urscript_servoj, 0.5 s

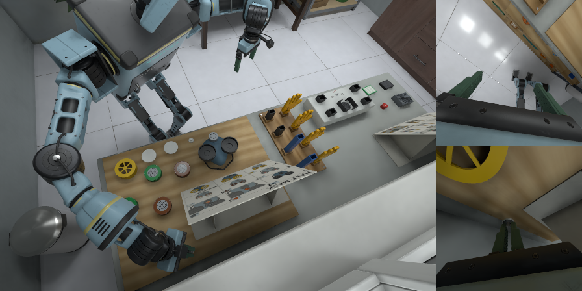R joints 125 50 -112 57 -60 44 148, 712 -443 62, 49 25 -84, -46 89 -1, 8. L joints 116 68 -65 131 101 -105 64, 381 296 192, -1 -1 -100, -1 -100 1, 110. Torso joints 324. Base. Camera 715 -393 839, -22 38 -90, 77 63 8
servoj([2.1778, 0.8786, -1.9514, 0.9979, -1.0530, 0.7720, 2.5822]) # right
rq_move(236) # right
servoj([2.0263, 1.1890, -1.1393, 2.2935, 1.7695, -1.8373, 1.1116]) # left
rq_move(0) # left
set_torso([0.324])
set_base([0.000, 0.000, 0.0000])

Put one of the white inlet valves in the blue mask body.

servoj([2.4402, 1.2295, -2.1265, 1.6130, -1.3262, 0.7371, 2.8695]) # right
rq_move(255) # right
servoj([2.0316, 1.1870, -1.1361, 2.2926, 1.7743, -1.8423, 1.1138]) # left
set_torso([0.322])
set_base([0.000, 0.000, 0.0002])
